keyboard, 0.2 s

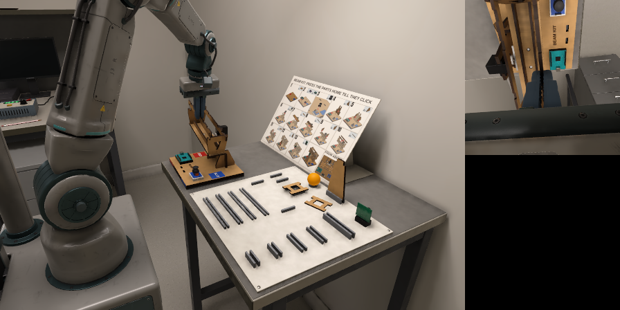R -108 297 931, -8 98 19, -91 0 -41, 3. Base. Camera 1370, 0 43 90, 100 1 0

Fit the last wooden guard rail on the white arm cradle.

> f2 x3
